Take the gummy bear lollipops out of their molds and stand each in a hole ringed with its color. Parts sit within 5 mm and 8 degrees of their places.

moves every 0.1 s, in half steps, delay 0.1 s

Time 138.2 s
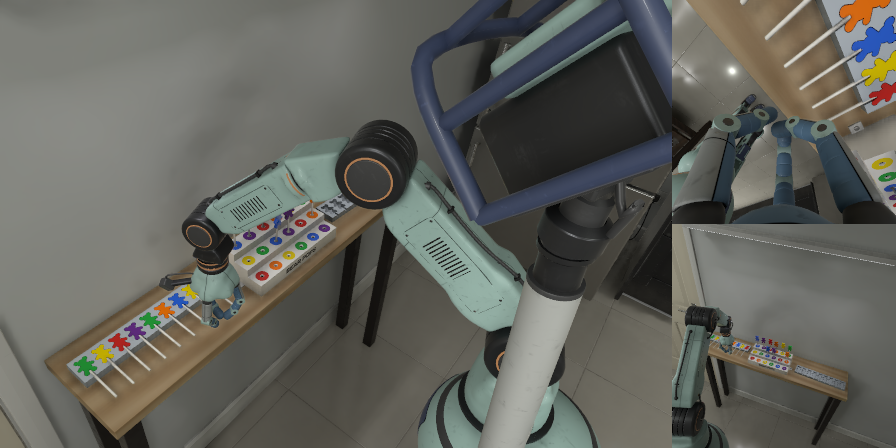C540 R450708419500600500523500597012t500483647i494496634m485509646e517595398

B500529500
B501525500
B501522500
B500519500
R500500500 B500515500
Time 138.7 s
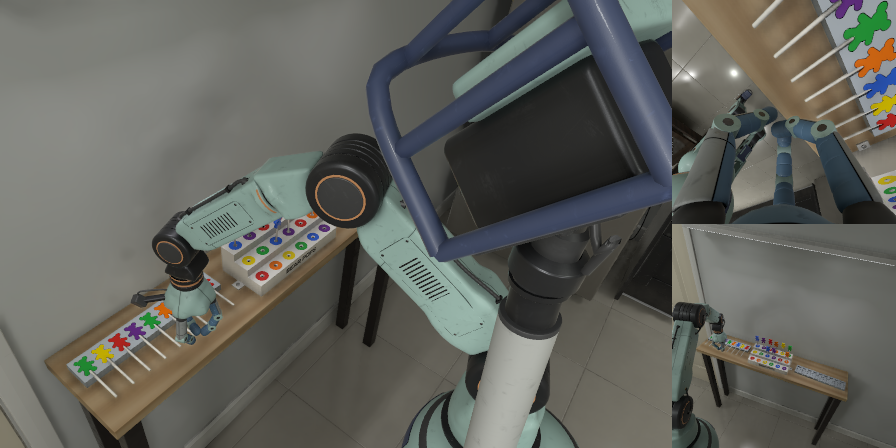C540 R441708409500600500523500597012t500483647i494496634m485509646e510595389

B500511500
B500506500
hold
hold
hold
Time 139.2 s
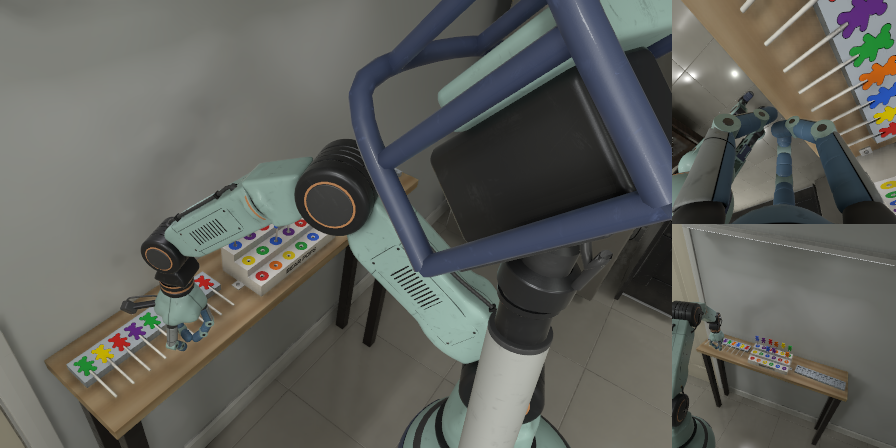C540 R439708406500600500523500597012t500483647i494496634m485509646e506595385

hold
R498500501
R490502506
R479504516
R462508526
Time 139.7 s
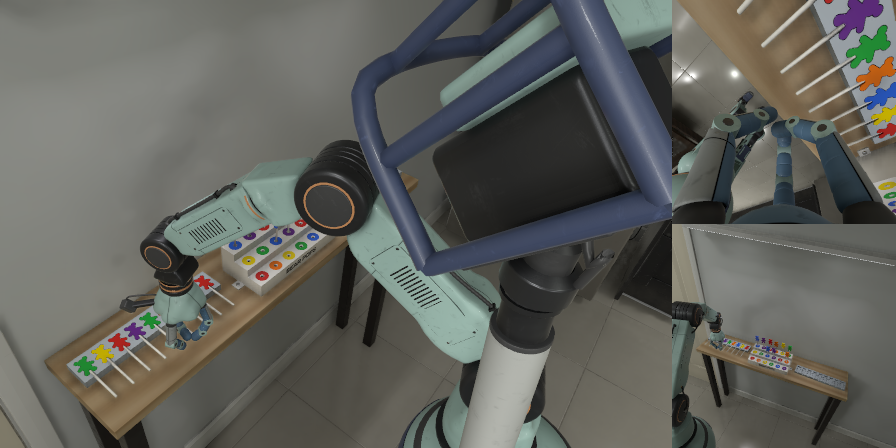C540 R437708408500600500523500597012t500483647i494496634m485509646e505597386

R450514536501502502500
R443514541
R443512541
R456514532500498500500
R473518521
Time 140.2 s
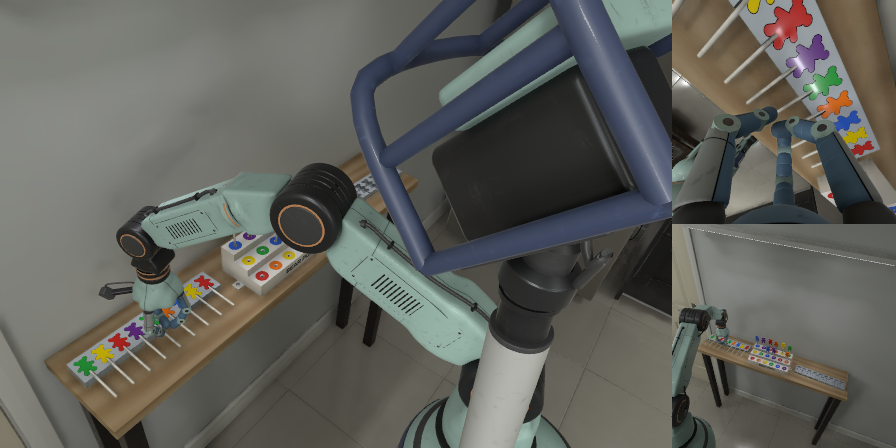C540 R424711417500600500524500597012t500483647i494496634m485509646e498608390

R488512510
hold
hold
hold
R500514500
